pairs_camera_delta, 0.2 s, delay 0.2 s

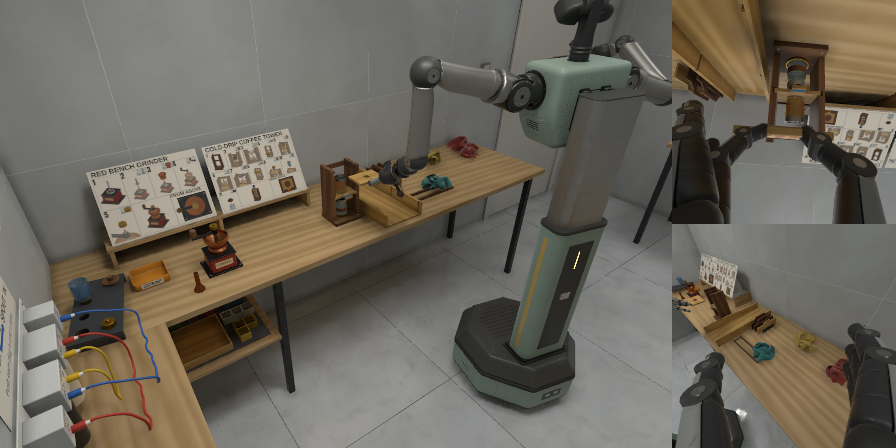R 997 -725 1951, -90 20 39, 22 -56 80, 126, tips 0 -75 145, 23 74 147, 0 74 147, -23 74 147. L 166 -171 1698, -41 17 89, -84 31 -45, 29, tips 0 24 144, 23 -87 141, 0 -22 146, -23 -80 145. Base. Camera 997, -3 -85 -52

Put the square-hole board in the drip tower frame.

R: position x=+0 y=+0 z=+0 index index_x=+0 index_y=+0 index_z=+0 ring ring_x=+0 ring_y=+0 ring_z=+0 | L: position x=-53 y=-3 z=+12 rotation rx=+0.5 ry=-0.6 rz=+0.1 grip=-15 thumb thumb_x=+0 thumb_y=-28 thumb_z=-12 index index_x=+0 index_y=+0 index_z=+0 middle middle_x=+0 middle_y=+41 middle_z=-23 ring ring_x=+0 ring_y=+0 ring_z=+0 | base forward=+0 left=+0 turn_left=+0.0
